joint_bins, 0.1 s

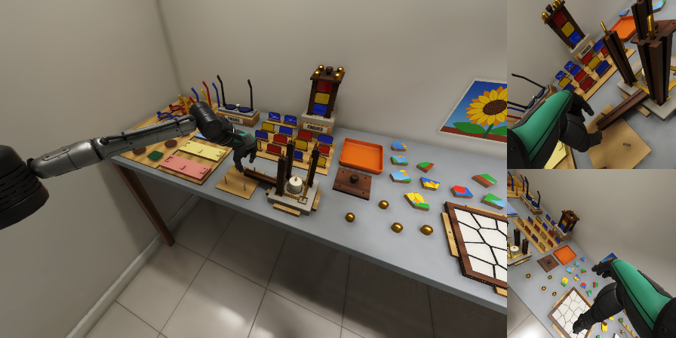R joints 128 80 -66 109 -87 104 -151, 408 -364 418, 1 0 -100, 100 -1 1, 96, tips 15 -12 123, 21 106 124, 4 106 125, -13 107 122, -28 104 102. L joints 85 43 -83 91 65 -53 24, 614 114 55, 1 0 -100, -88 48 -1, 21, tips 15 -22 124, 15 -71 125, 7 -44 74, -10 -40 66, -21 -39 60. Torso joints 208. Base. Head 9 33. Camera 161 13 462, 72 13 -68, 15 -99 -3

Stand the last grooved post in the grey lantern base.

128 128 128 128 128 128 128 255 128 128 128 128 128 128 128 128 128 128 128 128 128 128 128 126 127 127 127 126 130 129 55 128 128 128 128 128 128 128 128 128 128 128 128 128 128 128 128 128 128 128 128 128
